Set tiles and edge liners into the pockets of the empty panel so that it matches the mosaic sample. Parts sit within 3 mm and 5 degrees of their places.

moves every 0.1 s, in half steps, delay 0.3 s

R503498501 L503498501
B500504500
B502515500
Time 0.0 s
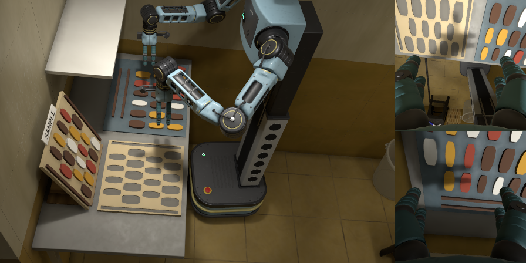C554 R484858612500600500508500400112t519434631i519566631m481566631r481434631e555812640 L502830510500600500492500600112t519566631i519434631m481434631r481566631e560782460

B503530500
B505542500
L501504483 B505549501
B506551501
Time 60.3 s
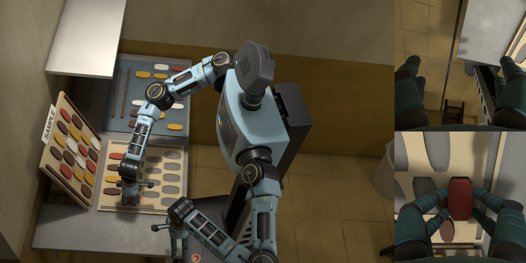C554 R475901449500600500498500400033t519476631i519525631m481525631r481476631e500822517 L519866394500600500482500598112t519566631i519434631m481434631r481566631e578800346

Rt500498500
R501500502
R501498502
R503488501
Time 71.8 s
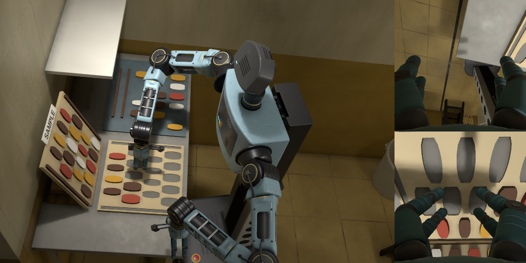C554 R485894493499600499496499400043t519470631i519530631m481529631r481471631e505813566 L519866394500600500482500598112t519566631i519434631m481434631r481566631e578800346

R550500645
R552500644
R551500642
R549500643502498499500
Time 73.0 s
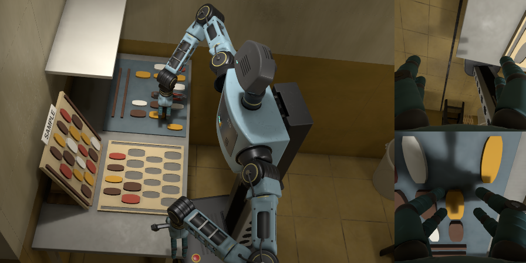C554 R507894562500600500497500400043t519470631i519530631m481530631r481470631e551785599 L519866394500600500482500598112t519566631i519434631m481434631r481566631e578800347

R549504639
R545508634
R540514613
R530518589
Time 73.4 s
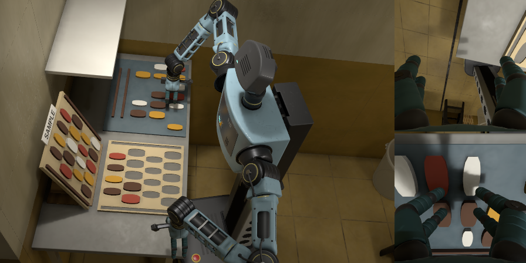C554 R515894585500600499497499400043t519470631i519530631m481530631r481470631e561778598 L519866394500600500482500598112t519566631i519434631m481434631r481566631e578800347

R520518556
R510516529
hold
R503506501
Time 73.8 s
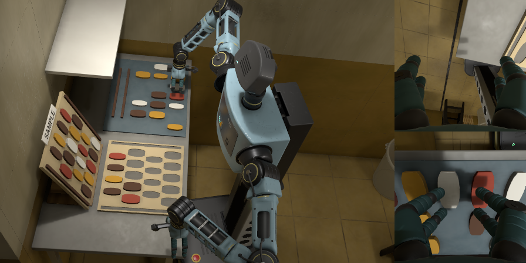C554 R520896603500600499497499400043t519470631i519530631m481530631r481470631e562778598 L519866394500600500482500598112t519566631i519434631m481434631r481566631e578800347

hold
R502500499
hold
hold
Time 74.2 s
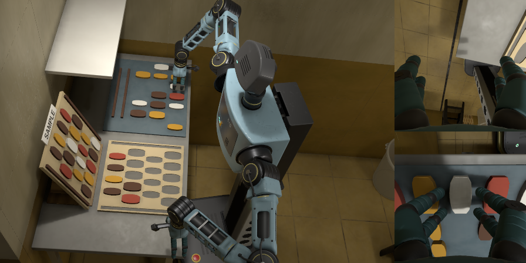C554 R521898605500600500497500400043t519470631i519530631m481530631r481470631e561778598 L519866394500600500482500598112t519566631i519434631m481434631r481566631e578800347

hold
hold
R501498497
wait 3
R501512497
R501522497
R502526499
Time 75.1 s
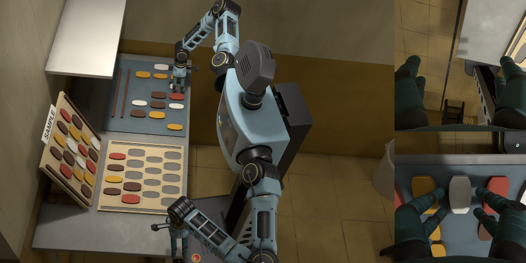C554 R521898605500600500497500400043t519470631i519530631m481530631r481470631e561778598 L519866394500600500482500598112t519566631i519434631m481434631r481566631e578800347

R502522499
R502514499
R502506499
hold
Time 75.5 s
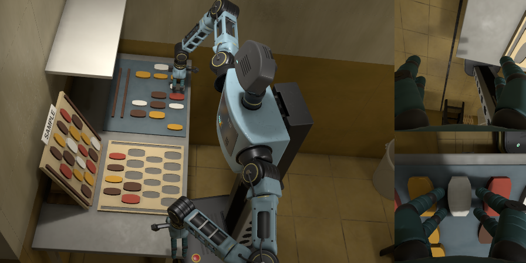C554 R521901605500600500497500400043t519470631i519530631m481530631r481470631e559780599 L519866394500600500482500598112t519566631i519434631m481434631r481566631e578800347

Rt500504500i500495500m500495500r500505500
hold
Rt500504500m500495500r500505500
Rt500504500i500495500m500495500r500505500
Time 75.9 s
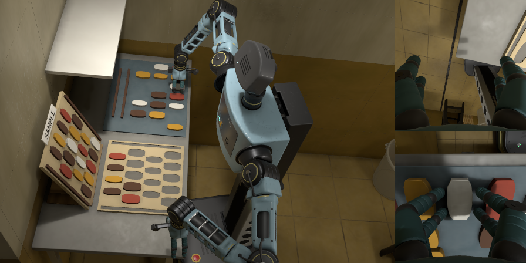C554 R521903605500600500497500400043t519470631i519530631m481529631r481471631e558781599 L519866394500600500482500598112t519566631i519434631m481434631r481566631e578800347

Rt500501501m500501500r500500499
Rt500501500i500497499m500497499r500503499
R502500499t500504499i500493498m500492498r500509498
Rt500506498i500491497m500489497r500512497
R502498499
R502488499i500491498r500510498
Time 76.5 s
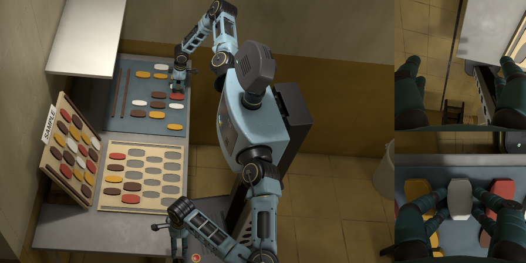C554 R521903605500600500497500400033t519475631i519524631m481525631r481475631e558781599 L519866394500600500482500598112t519566631i519434631m481434631r481566631e578800347

R502474499
R499460491
R495454480
R487458454e526482496
R476466426
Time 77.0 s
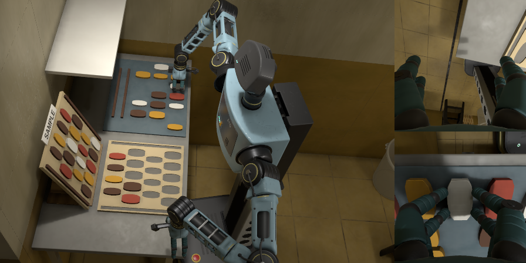C554 R521901605500600500497500400033t519475630i519524631m481524631r481475631e560779598 L519866394500600500482500598112t519566631i519434631m481434631r481566631e578800347

R463480396
R456488377
R452496366
R451498361
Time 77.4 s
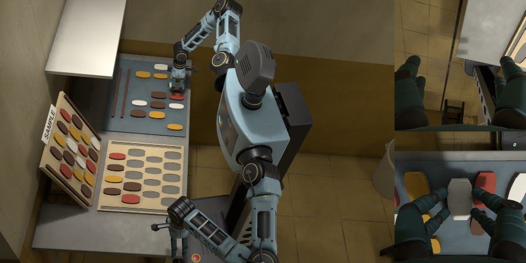C554 R518894597500600500497500400033t519475630i519524631m481524631r481475631e562777598 L520866394500600500482500598112t519566631i519434631m481434631r481566631e578800347

R452498358
R452498358
R452498358
R453498360
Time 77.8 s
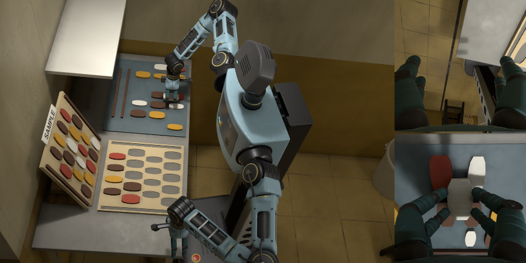C554 R511894576500600501497501400033t519475630i519524631m481524631r481475631e554782599 L519866394500600500482500598112t519566631i519434631m481434631r481566631e578800347

R451498361
R453498360
R452498358e395564453
R452498358498500501500e391560439
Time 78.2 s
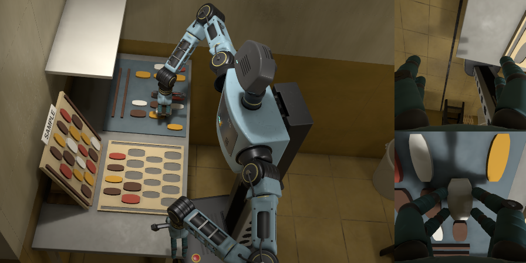C554 R503894553500600500497501400033t519475630i519524631m481524631r481475631e541792597 L519866394500600500482500598112t519566631i519434631m481434631r481566631e578800347

R451498361
R451498361
R451498361
R453496360
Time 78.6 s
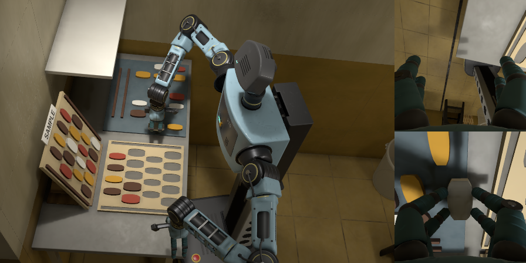C554 R495894530500600500497500400033t519475630i519524631m481524631r481475631e524803588 L519866394500600500482500598112t519566631i519434631m481434631r481566631e578799347

R453496360
R453498360
R455502364e434532379
R457508370e446526379
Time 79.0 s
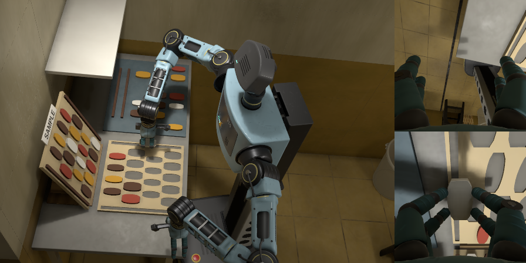C554 R487894508500600500497500400033t519475630i519524631m481524631r481475631e509811572 L519866394500600500482500598112t519566631i519434631m481434631r481566631e578799347

R465516391
R473520416
R483522449
R492520475
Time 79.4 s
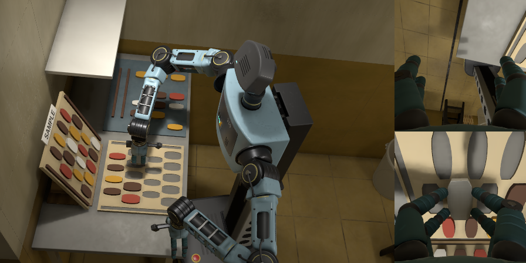C554 R479895486501600501497501400033t519475630i519524631m481524631r481475631e500816553 L519866394500600500482500598112t519566631i519434631m481434631r481566631e578799347

hold
R500508500
hold
hold
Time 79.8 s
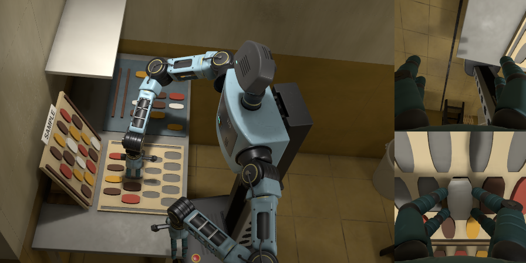C554 R477898477500600500497500400033t519475630i519524631m481524631r481475631e499818546 L519867394500600500482500598112t519566631i519434631m481434631r481566631e578799346

hold
hold
hold
hold
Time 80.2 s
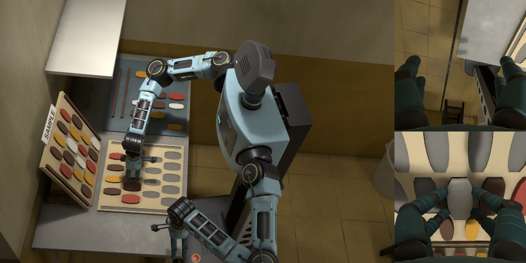C554 R476899477500600500497500400033t519475630i519524631m481524631r481475631e499819546 L519866394500600500482500598112t519566631i519434631m481434631r481566631e578799347

R502498503
hold
R502498503
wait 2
R500506504500502500500
R498514504500504500500
R498518504
R499518503t500504499i500493498m500493498r500508498
Rt500501500i500498500m500498500r500503500
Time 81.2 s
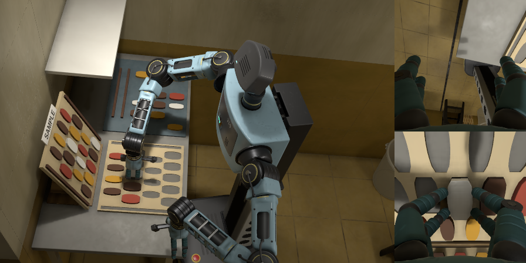C554 R476900477500600500497500400033t519475630i519524631m481524631r481475631e499819546 L519866394500600500482500598112t519566631i519434631m481434631r481566631e578799346

Rt500499500i500501500m500501500r500499500
Rt500498500i500502500m500502500r500498500
hold
hold
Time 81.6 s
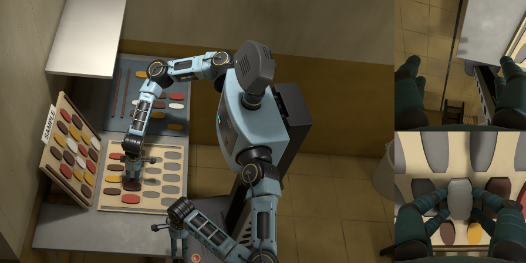C554 R476902477500600500495500400034t519475631i519525631m481525631r481475631e499820545 L519866394500600500482500598112t519566631i519434631m481434631r481566631e578799346

R501498502
R501488502i500501500r500499500
R502476503t500498500i500503500m500503500r500497500
R502464511t500497500
R502458522i500503500
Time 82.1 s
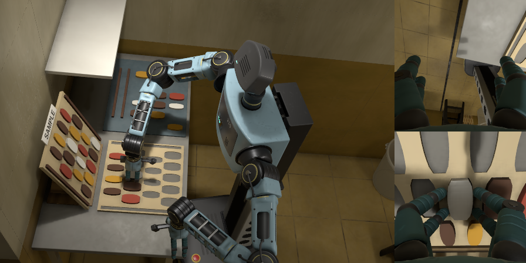C554 R476902477500600500495500400037t519473631i519527631m481527631r481473631e499820545 L519866394500600500482500598112t519566631i519434631m481434631r481566631e578799347

R503460547
R502468578
R504480607
R503490629e536468599
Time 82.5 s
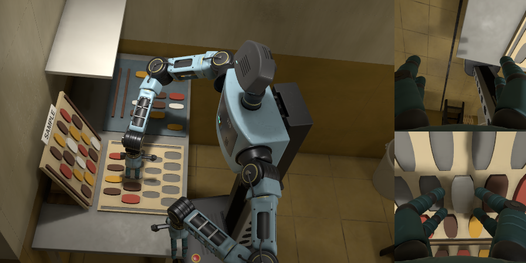C554 R476896480500600500495500400043t519470631i519530631m481529631r481471631e499817550 L519867394500600500482500598112t519566631i519434631m481434631r481566631e578799347

R504498642e546464603
R504500647e553460599
R506500646
R506498646
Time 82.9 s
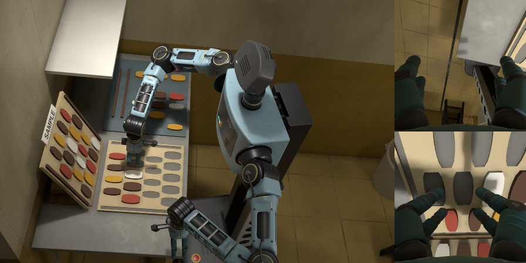C554 R476894499499600500496500400044t519470631i519530631m481530631r481471631e505812565 L519866394500600500482500598112t519566631i519434631m481434631r481566631e578799346

R506498646
R504498647
R504500647
R504500647
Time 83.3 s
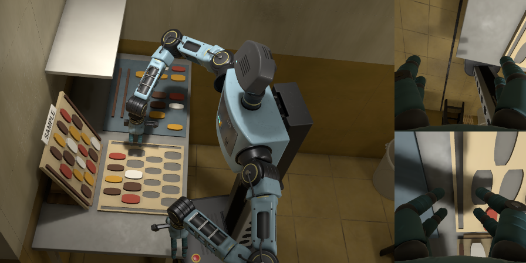C554 R476894522500600499496499400044t519470631i519530631m481530631r481471631e515806581 L519866394500600500482500598112t519566631i519434631m481434631r481566631e578799346

R504500647502500499500
R506498646
R506498646
R505498644
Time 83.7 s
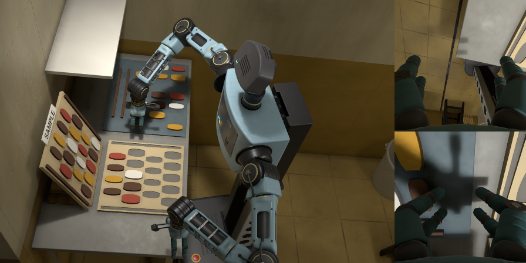C554 R477894546500600499496499400044t519470631i519530631m481530631r481471631e526800590 L519866394500600500482500598112t519566631i519434631m481434631r481566631e578800346

R503498645
R504498647
R504498647501498502500
R504498647
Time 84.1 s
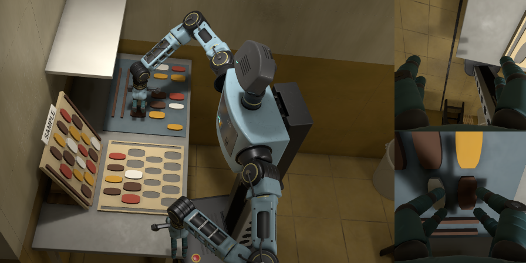C554 R477894570500600500496500400044t519470631i519530631m481530631r481471631e535795594 L519866394500600500482500598112t519566631i519434631m481434631r481566631e578800346

R506498646
R505498644
R504502642
R504508635
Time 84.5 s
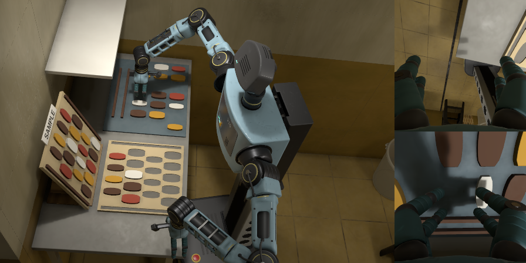C554 R477894593500600499496499400044t519470631i519530631m481530631r481471631e538793596 L519866394500600500482500598112t519566631i519434631m481434631r481566631e578800346

R504514615
R504518588
R502518555
R502518527
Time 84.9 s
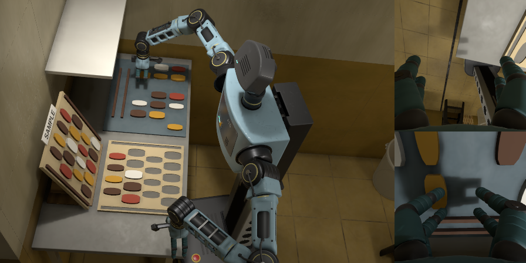C554 R477895615500600499497499400044t519470631i519530631m481530631r481471631e536795595 L519866394500600500482500598112t519566631i519434631m481434631r481566631e578800347

hold
hold
R502502499502500499500
hold
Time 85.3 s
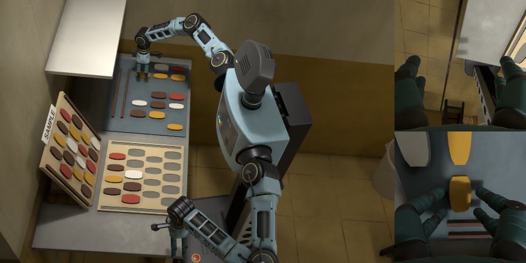C554 R477898623500600499497499400044t519470631i519530631m481530631r481471631e533799593 L519866394500600500482500598112t519566631i519434631m481434631r481566631e578800347

hold
hold
R502510496
R503522493e486508492
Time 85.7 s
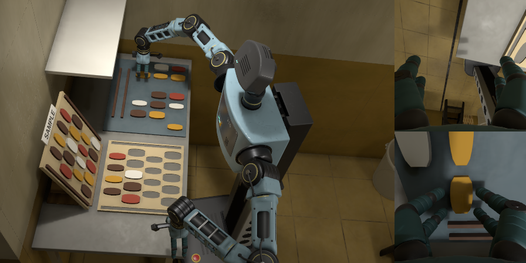C554 R477898623500600500497500400044t519470631i519530631m481530631r481471631e533799593 L519866394500600500482500598112t519566631i519434631m481434631r481566631e578800347

R502528496
R502522499
R502514499
hold
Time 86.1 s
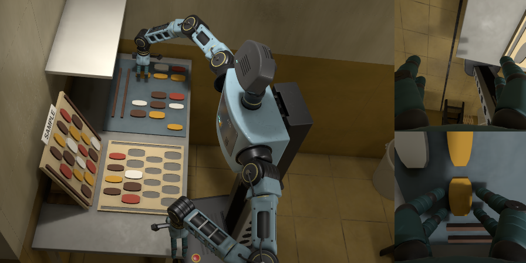C554 R477901622500600500497500400044t519470631i519530631m481530631r481471631e531800592 L519866394500600500482500598112t519566631i519434631m481434631r481566631e578800347

hold
Rt500504500i500495500m500495500r500505499
Rr500505499
Rt500504500r500505500
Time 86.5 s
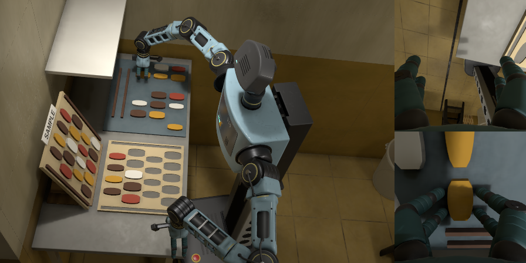C554 R477903622500600500497500400044t519470631i519530631m481530631r481471631e530802591 L519866394500600500482500598112t519566631i519434631m481434631r481566631e578800347

Rt500504500i500495500m500495500r500504500
Rt500504500m500501500r500499500
Rt500501500i500498500m500498500r500502500
Rt500503499i500493498m500492498r500508498
Rt500505498i500490497m500488497r500511497
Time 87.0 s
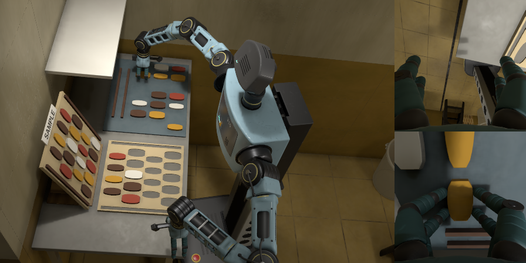C554 R477903622500600500497500400034t519475631i519525631m481525631r481475631e530802591 L519866394500600500482500598112t519566631i519434631m481434631r481566631e578800347

R502496499m500490497
R502486499t500505499
R502472496
R501458490m500491498
R502450480
R502454452
R501464425
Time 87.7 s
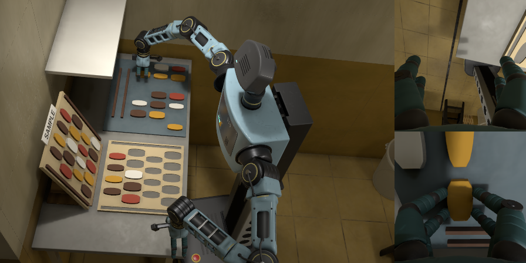C554 R477901622500600500497500400033t519475630i519524631m481524631r481475631e532799593 L519866395500600500482500598112t519566631i519434631m481434631r481566631e578800347

R500478395
R501488373
R500494360
R499496356
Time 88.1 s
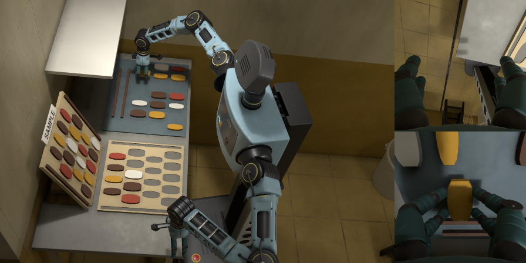C554 R477895614500600501497501400033t519475630i519524631m481524631r481475631e537794595 L519866395500600500482500598112t519566631i519434631m481434631r481566631e578800347

R499498356
R501498355
R501498355
R499498356
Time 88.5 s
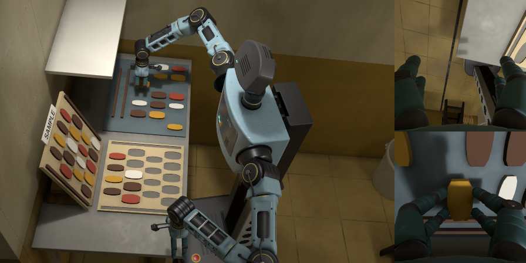C554 R477894592500600501497501400033t519475630i519524631m481525631r481475631e538793596 L519866394500600500482500598112t519566631i519434631m481434631r481566631e578800347

R501498357
R501498357
R501498357e446528472
R501498357e437526465
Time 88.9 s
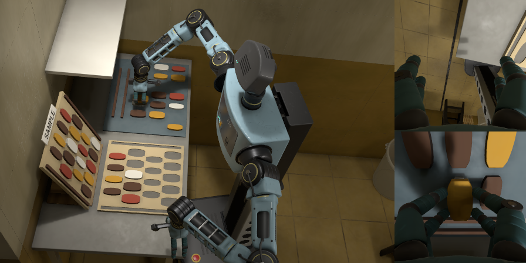C554 R477894569500600501497501400033t519475630i519524631m481525631r481475631e534796594 L519866394500600500482500598112t519566631i519434631m481434631r481566631e578800347

R501498357
R501498357
R501498357
R499498356
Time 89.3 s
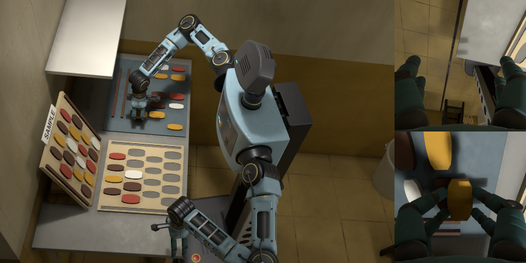C554 R477894546500600501496501400033t519475630i519524631m481525631r481475631e525800589 L519866394500600500482500598112t519566631i519434631m481434631r481566631e578800347

R501498357
R501500357
R502504359
R501508366
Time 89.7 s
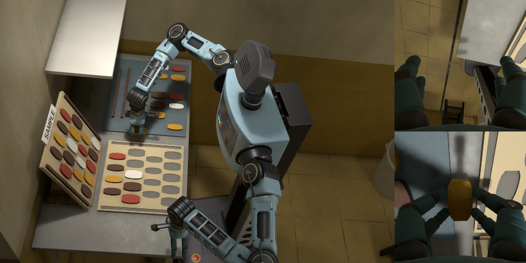C554 R477894523500600501497501400033t519475630i519524631m481525631r481475631e513807579 L519866394500600500482500598112t519566631i519434631m481434631r481566631e578800347

R502516387e454530416
R502520415
R503522447
R502518473
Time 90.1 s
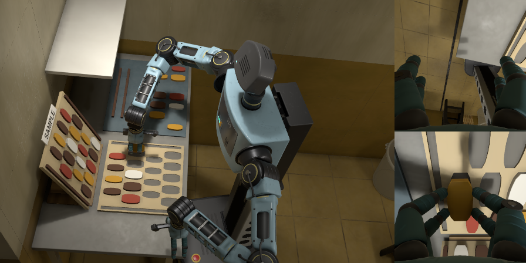C554 R477895501501600501497501400033t519475630i519524631m481525631r481475631e504813564 L519866394500600500482500598112t519566631i519434631m481434631r481566631e578800346

R501512490
R502506499
hold
hold
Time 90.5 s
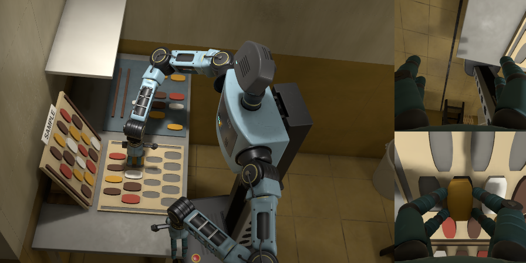C554 R477898492501600501497501400033t519475630i519524631m481525631r481475631e502816558 L519866394500600500482500598112t519566631i519434631m481434631r481566631e578800346

hold
R501508502
R499516503
R499520503
R500518500t500504499i500494498m500493498r500507498
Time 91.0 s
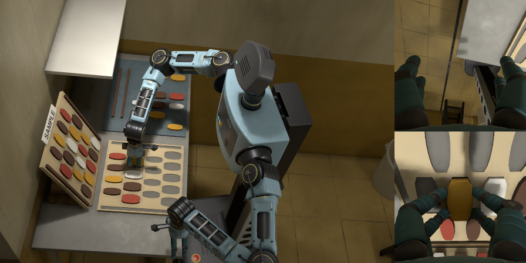C554 R477899491500600500497500400033t519475630i519524631m481525631r481475631e502816558 L519866394500600500482500598112t519566631i519434631m481434631r481566631e578800346

Rt500501500i500498500m500498500r500502500
Rt500499500i500501500m500501500r500499500
Rt500498500i500502500m500502500r500498500
Ri500501500
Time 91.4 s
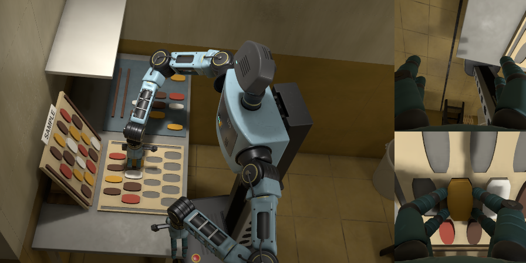C554 R477902491500600500497500400033t519475630i519525631m481525631r481475631e502817557 L519866394500600500482500598112t519566631i519434631m481434631r481566631e578800346

R501488502
R502476503t500498500i500502500m500502500r500498500
R502464511i500503500m500503500
R501458521t500498500i500503500r500498500
